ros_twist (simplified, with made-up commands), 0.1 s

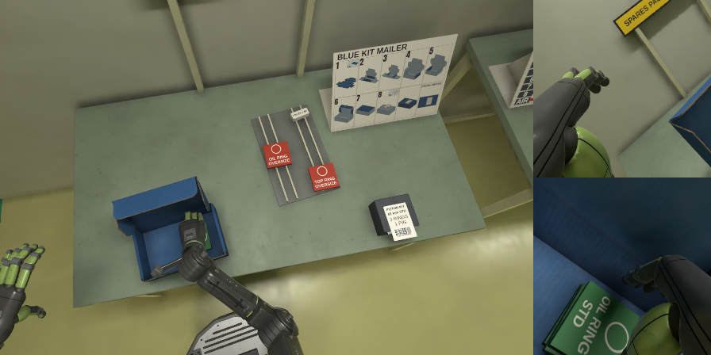R 522 -49 869, 7 -1 -100, 100 1 7, 96, tips 15 -14 122, 21 103 125, 4 108 125, -13 108 121, -28 103 103. L 463 241 1167, 51 -31 -80, -70 40 -59, 96, tips 15 36 106, 21 -130 107, 4 -131 108, -12 -131 104, -30 -124 84. Base. Camera 272 -219 1945, 32 -10 -94, -31 -95 0

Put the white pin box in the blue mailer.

right_twist: {linear: {x: -0.026, y: -0.001, z: 0.110}, angular: {x: -0.04, y: -0.66, z: -0.01}}
right_gripper: {position: 0.096}
right_thumb: {thumb_x: 0.000, thumb_y: 0.000, thumb_z: 0.000}
right_index: {index_x: 0.000, index_y: 0.000, index_z: 0.000}
right_middle: {middle_x: 0.000, middle_y: 0.000, middle_z: 0.000}
right_ring: {ring_x: 0.000, ring_y: 0.000, ring_z: 0.000}
right_little: {little_x: 0.000, little_y: 0.000, little_z: 0.000}
left_twist: {linear: {x: 0.000, y: -0.004, z: 0.001}, angular: {x: 0.00, y: 0.00, z: 0.00}}
left_gripper: {position: 0.096}
left_thumb: {thumb_x: 0.000, thumb_y: 0.000, thumb_z: 0.000}
left_index: {index_x: 0.000, index_y: 0.000, index_z: 0.000}
left_middle: {middle_x: 0.000, middle_y: 0.000, middle_z: 0.000}
left_ring: {ring_x: 0.000, ring_y: 0.000, ring_z: 0.000}
left_little: {little_x: 0.000, little_y: 0.000, little_z: 0.000}
cmd_vel: {linear: {x: 0.000, y: 0.000}, angular: {z: 0.00}}
